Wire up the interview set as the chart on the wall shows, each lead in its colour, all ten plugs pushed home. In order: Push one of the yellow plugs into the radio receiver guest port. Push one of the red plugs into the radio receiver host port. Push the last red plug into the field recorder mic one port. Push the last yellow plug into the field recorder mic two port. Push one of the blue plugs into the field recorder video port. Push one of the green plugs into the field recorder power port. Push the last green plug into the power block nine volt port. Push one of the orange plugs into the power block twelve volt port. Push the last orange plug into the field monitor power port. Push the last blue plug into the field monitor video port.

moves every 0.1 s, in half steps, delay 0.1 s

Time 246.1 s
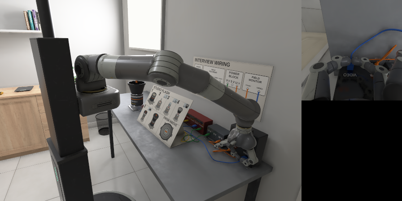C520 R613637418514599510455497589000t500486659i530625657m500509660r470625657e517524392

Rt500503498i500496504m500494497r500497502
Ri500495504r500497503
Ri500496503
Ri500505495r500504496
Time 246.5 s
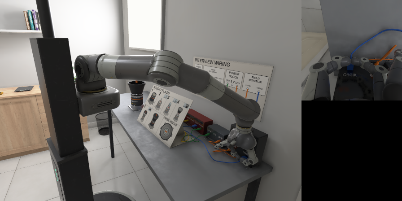C520 R613637418514599510455497589000t500486658i530619662m500507660r470622659e517524392

hold
Rr500504496
hold
hold
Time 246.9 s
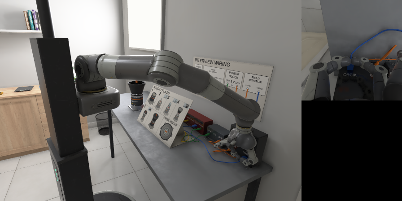C520 R613637418514599510455497589000t500486658i530626655m500507660r470626656e517524392

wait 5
R503500503
R506500503
R507500504
R509500505
R510498507
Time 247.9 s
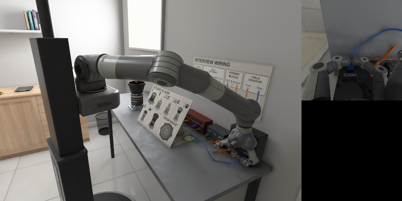C520 R613637418513599510455497589000t500486658i530626655m500508660r470626656e518525392

R512498505
R513498506
R515498508
hold
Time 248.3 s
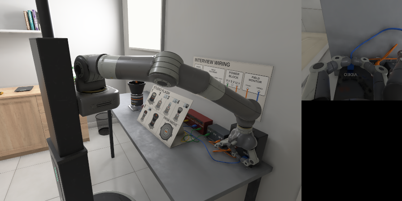C520 R613637418513599510455497589000t500486658i530626655m500508660r470626656e518525393

R513500509
hold
hold
R516500509
R518500510
hold
R518500513
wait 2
R509500508t500492501i500499501m500512500r500499501
